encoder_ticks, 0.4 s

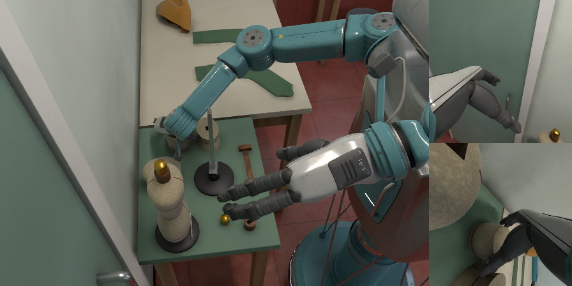R joints 86 25 -102 62 48 -89 70, 592 -325 45, -37 -39 -84, 81 -58 -9, 96, tips 16 -13 123, 24 106 124, 7 106 125. L joints 18 140 33 124 94 -50 122, 463 202 558, 59 -46 -67, -74 -64 -21, 96, tips 15 12 123, 21 -106 124, 4 -106 125. Torso joints 277. Base. Camera 535 466 967, -4 -62 -78, -99 12 -4
3023,2329,892,2753,2593,1030,2842,96,16,-13,123,24,106,124,7,106,125,2252,3646,2422,3460,3118,1482,3440,96,15,12,123,21,-106,124,4,-106,125,277,0,0,2048

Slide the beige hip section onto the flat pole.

3013,2338,892,2757,2587,1040,2847,96,16,-12,123,24,106,124,6,107,125,2252,3647,2422,3460,3118,1482,3440,96,15,12,123,21,-106,124,4,-106,125,277,0,0,2048
